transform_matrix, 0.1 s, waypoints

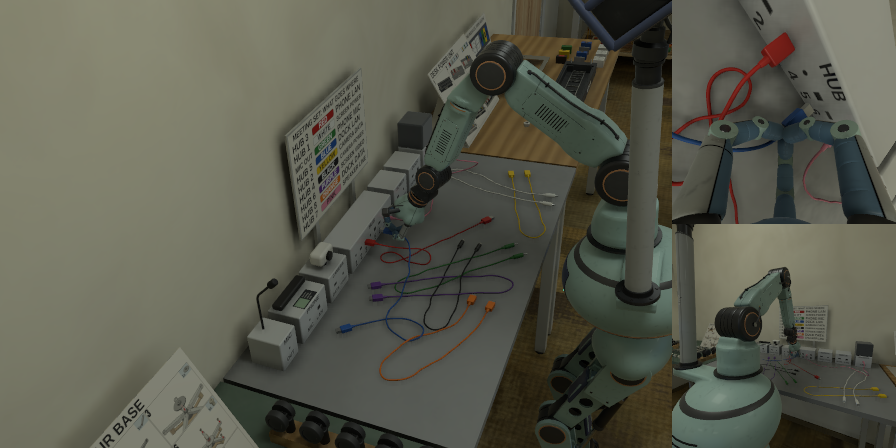R 571 -32 844, 50 -6 -86, 35 -90 26, 1, tips 0 -8 133, 6 4 129, -7 6 133. Base. Camera -65 1486 1977, 40 -73 -55, -90 -42 -9
matrix: 0.793 0.348 0.500 0.571 0.431 -0.901 -0.055 -0.032 0.431 0.259 -0.864 0.844; gripper: 0.001; thumb: 0.000 -0.008 0.133; index: 0.006 0.004 0.129; middle: -0.007 0.006 0.133
base: 0.000 0.000 0.000

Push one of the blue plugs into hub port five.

matrix: 0.793 0.365 0.488 0.579 0.436 -0.899 -0.037 -0.030 0.425 0.242 -0.872 0.844; gripper: 0.000; thumb: 0.000 -0.001 0.127; index: 0.001 0.001 0.126; middle: 0.003 -0.002 0.125
